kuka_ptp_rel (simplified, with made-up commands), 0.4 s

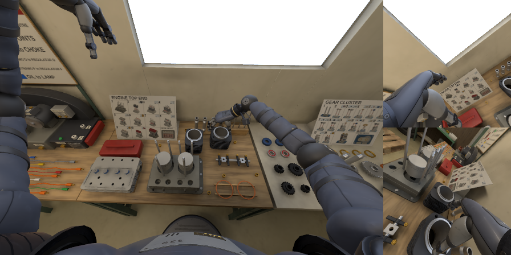R joints 57 30 -58 65 91 -70 -62, 602 -144 171, 0 0 -100, 11 99 0, 96, tips 15 -12 123, 23 106 124, 6 106 125, -10 40 66, -22 39 59. L joints 92 42 -39 94 65 -115 35, 545 274 610, 0 0 -100, -100 0 0, 96, tips 15 12 123, 21 -106 124, 4 -106 125, -13 -107 122, -28 -104 102. Torso joints 812. Base. Head 2 49. Camera 128 2 740, 65 2 -76, 3 -100 0

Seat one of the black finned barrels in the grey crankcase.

R: PTP_REL {A1 0.49, A2 -0.76, A3 0.72, A4 -3.63, A5 1.17, A6 -1.06, A7 -3.46}
L: PTP_REL {A1 0.00, A2 -0.05, A3 -0.05, A4 -0.09, A5 -0.05, A6 0.04, A7 -0.04}
